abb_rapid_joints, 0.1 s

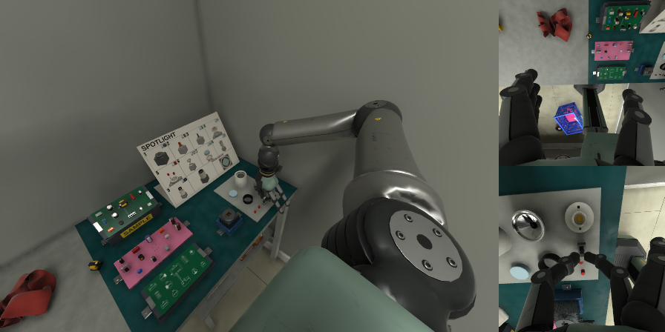R joints 103 74 -124 102 -68 -1 -70, 441 -470 51, 1 0 -100, -99 -12 -1, 4, tips 0 -11 145, 23 99 132, 0 10 146, -23 99 132. L joints 150 5 -145 69 -83 69 -144, 564 175 503, 0 0 -100, 0 -100 0, 126, tips 0 76 145, 23 -74 147, 0 -74 147, -23 -74 147. Torso joints 744. Base. Head -44 41. Camera 116 -61 679, 54 -53 -65, -69 -72 0
T_ROB_R: MoveAbsJ [103.0,74.0,-124.2,102.4,-67.7,-1.3,-69.5], vmax, fine, tool0;
T_ROB_R: g_MoveTo 3.9;
T_ROB_R: Set_thumb [0.0,-11.3,144.9];
T_ROB_R: Set_index [23.0,98.9,132.3];
T_ROB_R: Set_middle [0.0,10.2,146.4];
T_ROB_R: Set_ring [-23.0,99.3,132.2];
T_ROB_L: MoveAbsJ [149.8,5.0,-145.4,69.1,-83.4,69.5,-144.1], vmax, fine, tool0;
T_ROB_L: g_MoveTo 126.1;
T_ROB_L: Set_thumb [0.0,75.7,144.9];
T_ROB_L: Set_index [23.0,-74.1,146.5];
T_ROB_L: Set_middle [0.0,-74.1,146.5];
T_ROB_L: Set_ring [-23.0,-74.1,146.5];
Set_torso [743.7];
Set_base [0.0,0.0,0.0];
Set_head [-44.0,40.7];

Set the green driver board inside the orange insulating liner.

T_ROB_R: MoveAbsJ [104.0,74.4,-123.6,102.9,-69.2,-1.1,-69.4], vmax, fine, tool0;
T_ROB_R: g_MoveTo 0.0;
T_ROB_R: Set_thumb [0.0,-2.3,140.9];
T_ROB_R: Set_index [23.0,92.8,137.3];
T_ROB_R: Set_middle [0.0,-2.5,140.3];
T_ROB_R: Set_ring [-23.0,91.3,138.2];
T_ROB_L: MoveAbsJ [149.8,5.1,-145.4,69.1,-83.4,69.4,-144.0], vmax, fine, tool0;
